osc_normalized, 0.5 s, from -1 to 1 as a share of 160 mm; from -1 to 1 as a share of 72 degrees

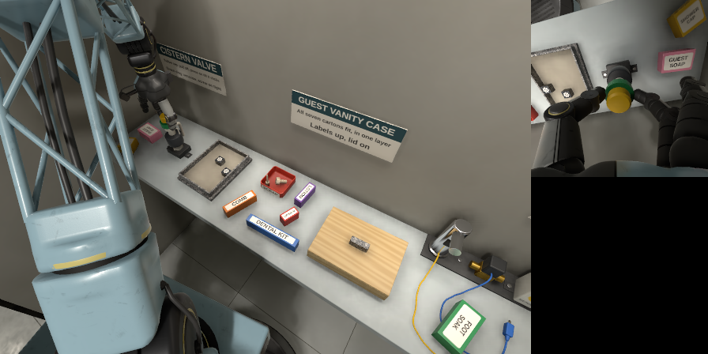R 622 467 155, 0 0 -100, 43 90 0, 44, tips 0 -34 175, 30 106 171, 0 32 178, -30 106 171. Camera 102 -169 745, 55 29 -78, 41 -91 -5

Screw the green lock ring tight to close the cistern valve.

[0.000, 0.001, -0.002, -0.004, 0.001, -0.692, 0.62, 0.000, 0.000, 0.000, 0.000, -0.026, 0.013, 0.000, 0.000, 0.000, 0.000, -0.027, 0.015]
